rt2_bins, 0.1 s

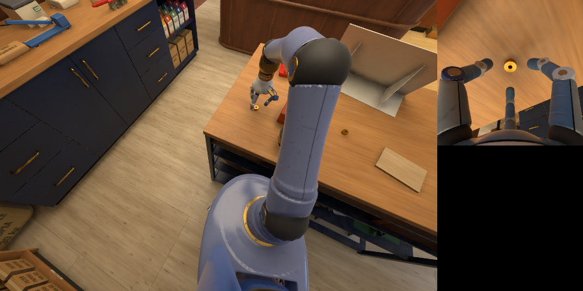R 570 50 43, 0 0 -100, -3 100 0, 65, tips 0 -41 146, 35 20 147, -35 20 146. Base. Head 8 62. Camera 4 160 627, 47 6 -88, 14 -99 0

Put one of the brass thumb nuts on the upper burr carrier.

0 128 128 125 128 128 128 176 128 130 128 126 127 128 130 127 128 128 128 128 128 128
